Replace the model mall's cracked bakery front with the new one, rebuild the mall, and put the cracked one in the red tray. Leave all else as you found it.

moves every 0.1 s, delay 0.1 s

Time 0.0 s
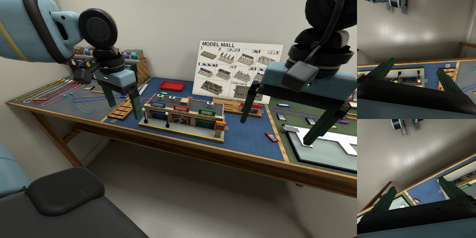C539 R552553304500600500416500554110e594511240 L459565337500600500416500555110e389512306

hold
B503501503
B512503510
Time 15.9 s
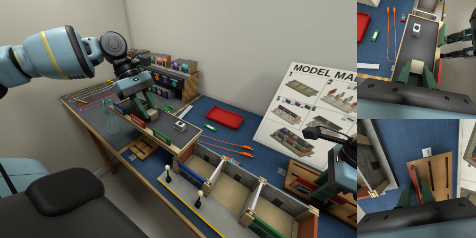C539 R589592289500600500563500577026e620530218 L480569338545582463437500423030e392529315

R500487500
R502475498
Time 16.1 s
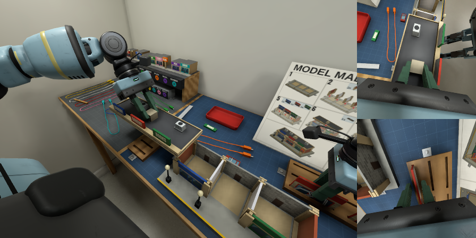C539 R589589289500600500563500577026e620529218 L480569338545582463437500423030e392529315

R511470490
R523473480
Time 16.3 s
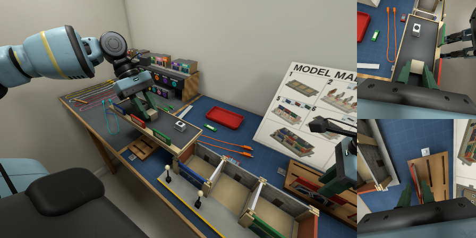C539 R591584287500600500563500577026e621526215 L480569338545582463437500423030e392529315

R533483472e512495466
R538493468e513500461
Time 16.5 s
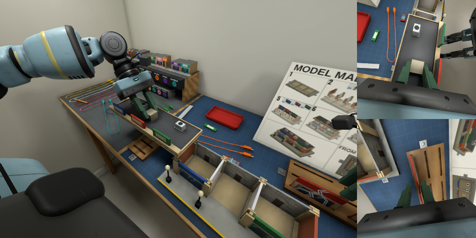C539 R598579281500600501563500577026e623525208 L480569338545582463437500423030e392529315

R537498469499500500500e511503464
R532500473
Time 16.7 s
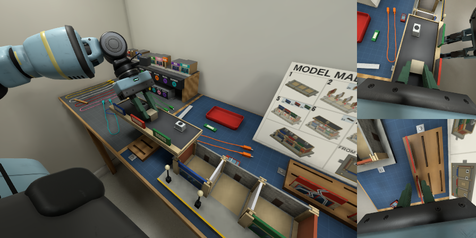C539 R606579275500600500564500577026e626526200 L480569338545582463437500423030e392529315

R520504483
R510509492
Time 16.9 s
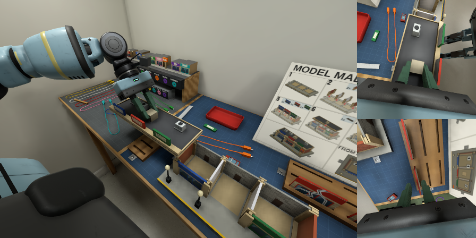C539 R611580270500600500563500577026e627527195 L480569338545582463437500423030e392529316

R504507498
hold
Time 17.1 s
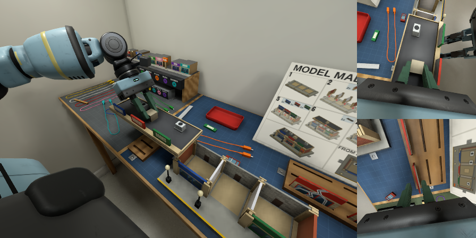C539 R612581270500600500563500577026e627528194 L480569338545582463437500423030e392529315

hold
hold
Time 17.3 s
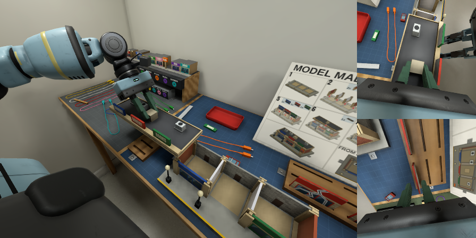C539 R612581270500600500563500577026e627528194 L480569338545582463437500423030e392529315

hold
R500508500
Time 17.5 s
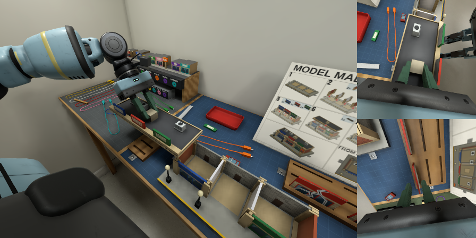C539 R612582270500600500563500577026e627528194 L480569338545582463437500423030e392529315

R500516500
R500520500
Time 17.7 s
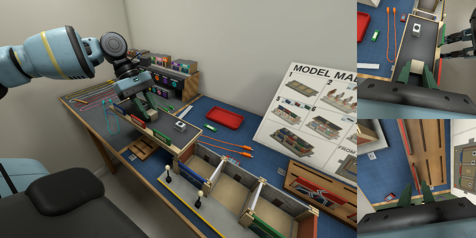C539 R612585270500600500563500577026e628530194 L480569338545582463437500423030e392529315

R500519500
R500516500
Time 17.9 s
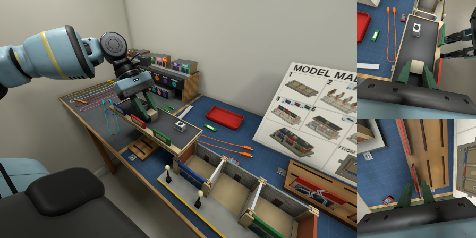C539 R612590270500600500563500577026e628532194 L480569338545582463437500423030e392529315

R500511500
R500506500
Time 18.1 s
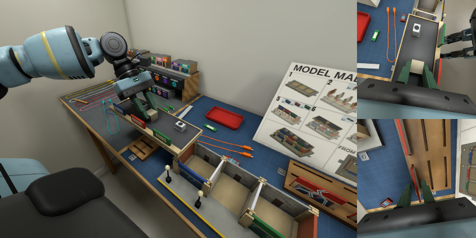C539 R612592270500600500563500577026e628533194 L480569338545582463437500423030e392529315

hold
hold
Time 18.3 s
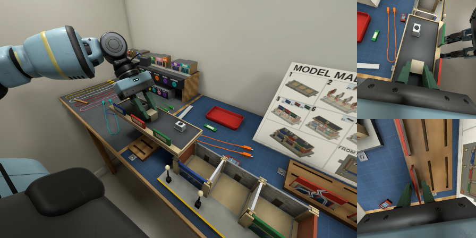C539 R612592270500600500563500577026e628533194 L480569338545582463437500423030e392529315

R500499500500500500474
hold
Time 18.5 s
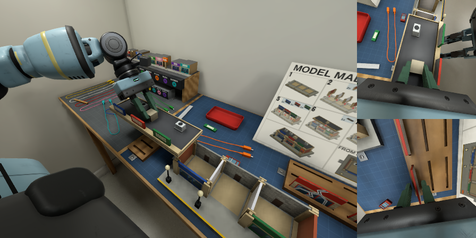C539 R612592270500600500563500577015e628533194 L480569338545582463437500423030e392529315

hold
hold
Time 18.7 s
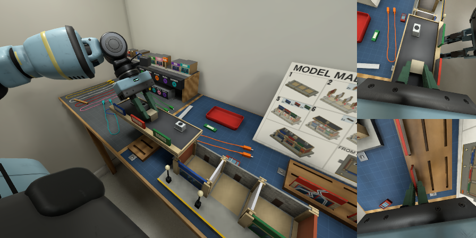C539 R612592270500600500563500577004e628533194 L480569338545582463437500423030e392529315

hold
hold
hold
